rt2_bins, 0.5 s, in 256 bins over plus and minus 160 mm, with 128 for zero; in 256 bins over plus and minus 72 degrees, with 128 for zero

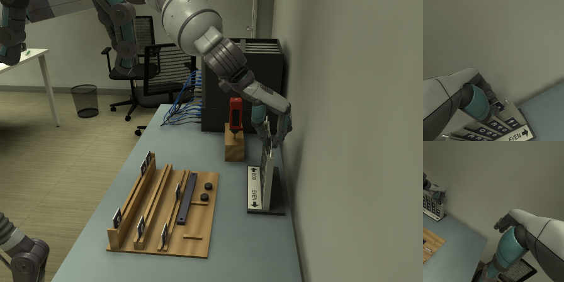R 605 -339 1339, 0 0 -100, 100 0 0, 119, tips 21 -14 152, 30 130 154, 6 130 155. L 903 100 1001, 7 -2 -100, -100 -1 -7, 0, tips 21 -47 153, 29 -67 155, 6 -68 154. Base. Camera 808 -720 1433, -7 88 -47, 100 8 0

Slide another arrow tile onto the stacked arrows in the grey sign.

0 128 128 128 128 128 128 0 128 128 128 128 128 128 128 128 128 128 128 124 127 128 128 254 128 128 128 128 128 128 128 128 128 128 128 128
